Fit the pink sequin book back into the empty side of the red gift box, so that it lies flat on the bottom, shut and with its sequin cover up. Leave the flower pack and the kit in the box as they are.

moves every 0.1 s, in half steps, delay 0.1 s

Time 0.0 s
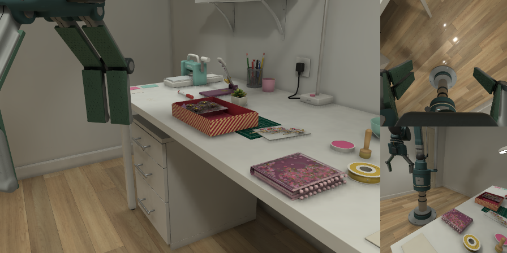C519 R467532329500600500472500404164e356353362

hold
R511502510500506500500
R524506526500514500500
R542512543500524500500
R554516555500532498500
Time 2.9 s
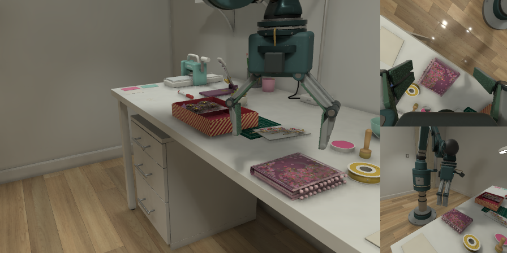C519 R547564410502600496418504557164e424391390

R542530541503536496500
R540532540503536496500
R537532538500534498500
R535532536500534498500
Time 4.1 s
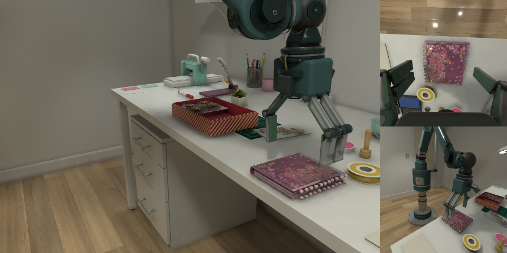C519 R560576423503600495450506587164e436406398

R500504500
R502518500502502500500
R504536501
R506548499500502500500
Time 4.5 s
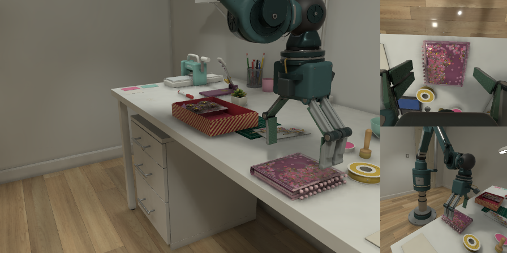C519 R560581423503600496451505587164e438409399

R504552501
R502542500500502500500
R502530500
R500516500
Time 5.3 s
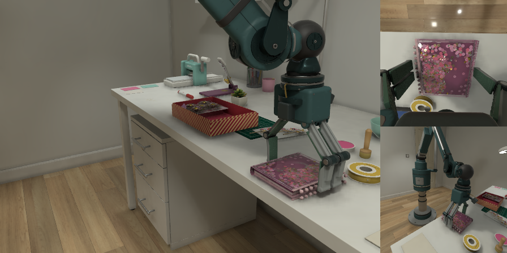C519 R561590423503600496452505588164e443415400

R500500500500500500476
hold
hold
hold
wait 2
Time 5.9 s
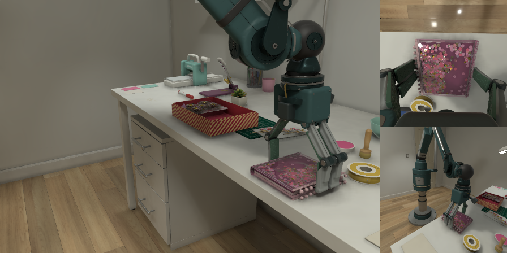C519 R561590423503600496452505588152e443415400

R500498500
R499482504500492500500
R499464508500482500500
R496456514500472500500
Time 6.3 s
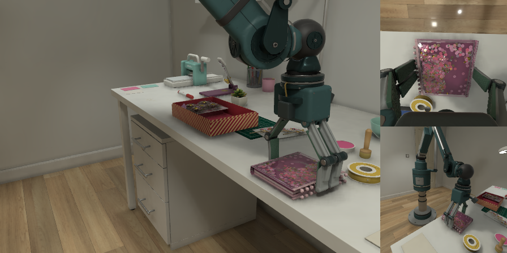C519 R561588424503600496448505585152e441413400

R493456519500466500500
R492462523500466500500
R492468523500466500500
R494476525500464500500
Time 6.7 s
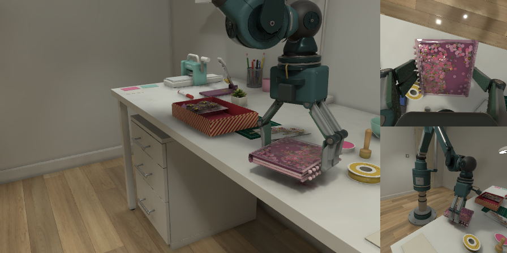C519 R559578429504600497426505567152e436407401

R492478525500464500500
R492482525500464500500
R492484525500464500500
R492488527502464502500
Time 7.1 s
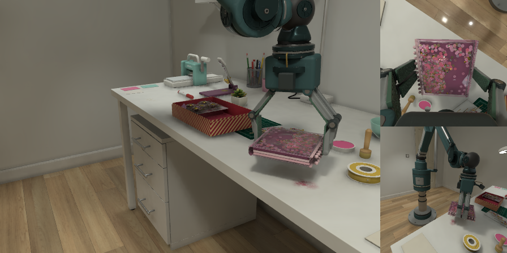C519 R558574434505600497411506546152e434404403

R492488527502466502500
R494490527500466500500
R492490529500464500500
R492492527502464500500
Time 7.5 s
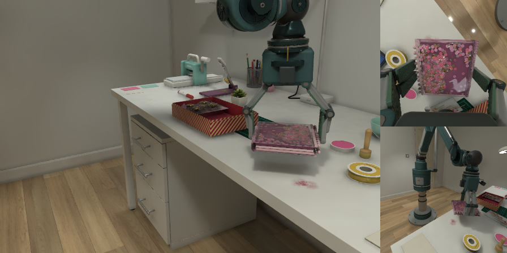C519 R556572441505600499401505516152e432403405

R492494527502466500500
R492494527500466500500
R492494529500464500500
R492496529500464500500
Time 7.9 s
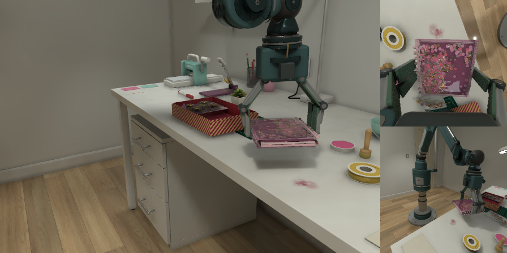C519 R554570447505600500401505488152e430402407

R492498527502464500500
R492498527502464500500
R492498529500466500500
R491498531500466502500
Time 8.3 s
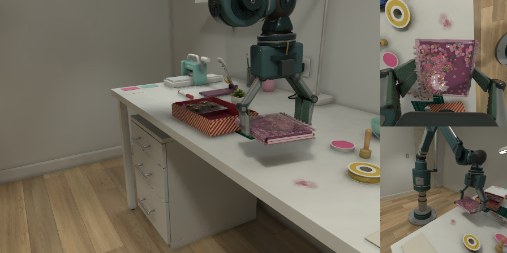C519 R552570452505600502407505464152e430402410

R492498529500464502500
R492500527500464500500
R490500529500464500500
R490498529500464500500
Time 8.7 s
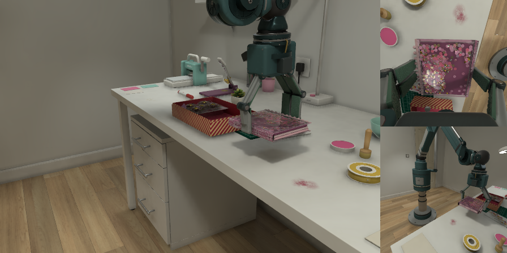C519 R550570459504600502421504439152e429403412

R491498531500464500500
R491498531500466502500
R490500529500466502500
R490500529500464500500
